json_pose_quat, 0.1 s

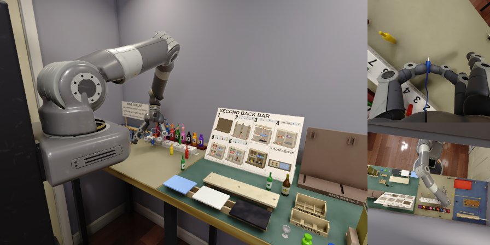R 514 275 916, -35 -26 -90, -74 66 10, 4, tips 0 -16 159, 30 98 175, 0 11 161, -30 95 176. Base. Camera -106 -501 1275, 73 64 -25, 66 -75 1
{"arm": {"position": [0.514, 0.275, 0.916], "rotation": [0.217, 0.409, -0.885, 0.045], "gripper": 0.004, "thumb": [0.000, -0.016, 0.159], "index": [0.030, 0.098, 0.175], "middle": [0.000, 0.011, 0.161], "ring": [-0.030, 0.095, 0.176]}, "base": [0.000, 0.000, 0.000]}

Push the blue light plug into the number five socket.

{"arm": {"position": [0.527, 0.269, 0.919], "rotation": [0.143, 0.424, -0.894, 0.023], "gripper": 0.000, "thumb": [0.000, -0.002, 0.150], "index": [0.030, 0.094, 0.176], "middle": [0.000, -0.011, 0.146], "ring": [-0.030, 0.094, 0.177]}}
